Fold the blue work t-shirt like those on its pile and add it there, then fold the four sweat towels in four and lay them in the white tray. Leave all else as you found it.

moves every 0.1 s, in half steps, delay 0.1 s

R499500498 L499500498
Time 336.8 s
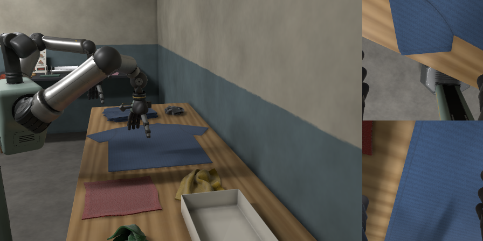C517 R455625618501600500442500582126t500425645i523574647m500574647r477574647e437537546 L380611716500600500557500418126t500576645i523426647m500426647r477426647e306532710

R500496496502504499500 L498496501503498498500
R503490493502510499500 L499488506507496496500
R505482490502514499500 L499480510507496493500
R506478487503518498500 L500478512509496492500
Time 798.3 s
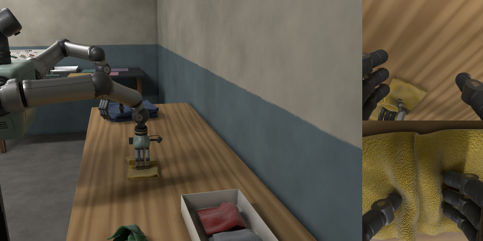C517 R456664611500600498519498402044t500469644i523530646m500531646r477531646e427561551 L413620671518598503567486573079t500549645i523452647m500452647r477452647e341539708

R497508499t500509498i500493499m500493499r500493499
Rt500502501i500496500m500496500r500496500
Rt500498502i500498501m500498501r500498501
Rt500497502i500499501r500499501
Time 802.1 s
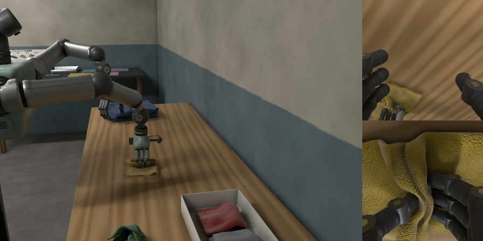C517 R457664611500600498519498402013t500487643i523513645m500517646r477514645e427561551 L413620671518598503567486573079t500549645i523452647m500452647r477452647e341539708

R496508498t500492502i500507502r500506501
Rt500493502i500506502m500502501r500506501
Rt500491502i500508502m500504501r500508501
R498508497t500491501i500509501m500505501r500508501
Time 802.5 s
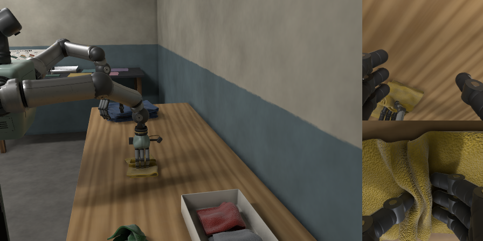C517 R456664612500600498519498402021t500480644i523518646m500519646r477518646e427561551 L413620671518598503567486573079t500549645i523452647m500452647r477452647e341539709

R498506497t500492501i500509501m500505501r500507501
Rt500493501m500505501r500506501
Rt500492501i500508501m500507501r500507501
R497506495i500507501r500507501
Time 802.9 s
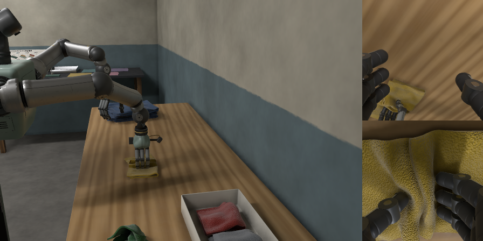C517 R456664612500600498519498402032t500474645i523524646m500523647r477524646e427561551 L413620671518598503567486573079t500549645i523452647m500452647r477452647e341539709

Rt500492500i500509501m500508500r500509501
R498506497
Rt500492500i500509500m500508500r500508500
Rt500494500m500506500r500507500
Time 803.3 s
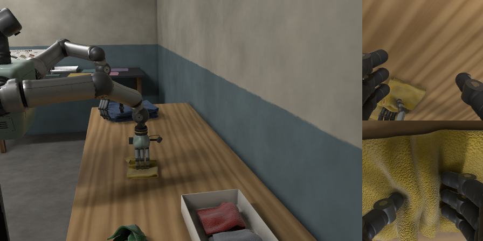C517 R456663612500600498519498402045t500468645i523530647m500530647r477530647e427561551 L413620671518598503567486573079t500549645i523452647m500452647r477452647e341539708

Rt500493500i500508500m500507500r500508500
hold
Rt500493500i500507500m500506500r500507500
Rm500505500
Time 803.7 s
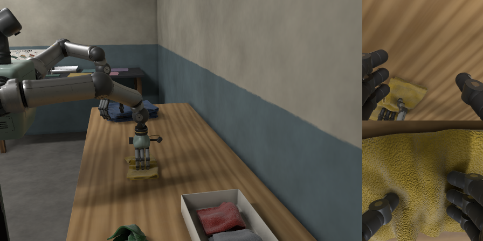C517 R456664612500600498519498402057t500462645i523537647m500537646r477537647e427561551 L413620671518598503567486573079t500549645i523452647m500452647r477452647e341539708

Rt500492500i500507500m500506500r500507500
hold
Rt500492499i500507499m500506499r500507499
Ri500505500m500504500
